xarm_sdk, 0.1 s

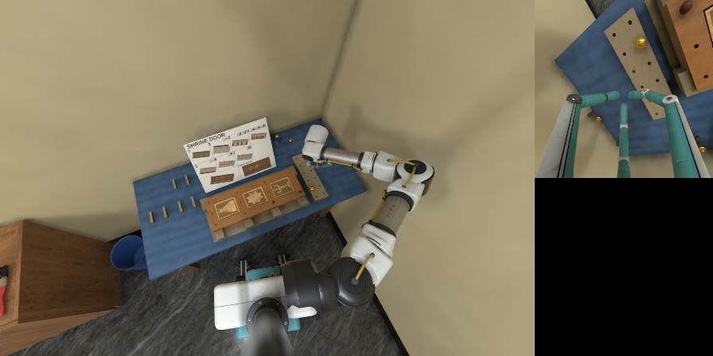R 572 -358 123, 5 -26 -96, 71 68 -14, 19, tips 0 -16 199, 14 8 199, -14 8 199. Base. Camera 40 -17 1160, 43 -5 -90, -13 -99 0
arm.set_servo_cartesian([571.6, -358.4, 122.5, -171.5, 12.8, 135.7])
arm.set_gripper_position(92)
arm.move_thumb(0.0, -15.9, 199.4)
arm.move_index(13.7, 7.9, 199.3)
arm.move_middle(-13.6, 7.8, 199.3)
base.move(0.0, 0.0, 0.0)

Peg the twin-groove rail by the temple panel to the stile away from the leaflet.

arm.set_servo_cartesian([605.1, -417.5, 122.3, -170.4, 15.5, 136.0])
arm.set_gripper_position(91)
arm.move_thumb(0.0, -16.0, 199.4)
arm.move_index(14.1, 8.0, 199.4)
arm.move_middle(-13.8, 8.0, 199.4)
